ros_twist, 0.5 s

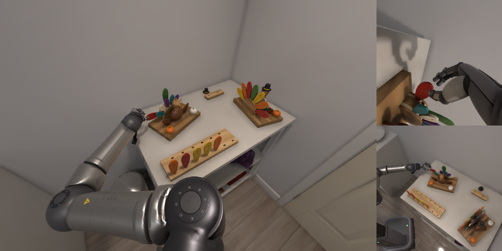R 403 -585 956, -30 -75 -59, 91 -42 7, 19, tips 13 24 104, 19 55 106, 5 55 105, -8 34 55. Base. Head -78 45. Camera 68 -82 1455, 15 -69 -71, -98 -21 0

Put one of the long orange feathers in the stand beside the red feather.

twist: {linear: {x: -0.207, y: -0.036, z: 0.079}, angular: {x: 0.55, y: -0.26, z: -0.17}}
gripper: {position: 0.019}
thumb: {thumb_x: 0.000, thumb_y: 0.000, thumb_z: 0.000}
index: {index_x: 0.000, index_y: 0.000, index_z: 0.000}
middle: {middle_x: 0.000, middle_y: 0.000, middle_z: 0.000}
ring: {ring_x: 0.000, ring_y: 0.000, ring_z: 0.000}
cmd_vel: {linear: {x: 0.000, y: 0.000}, angular: {z: 0.000}}
head: {pan: 0.00, tilt: 0.00}
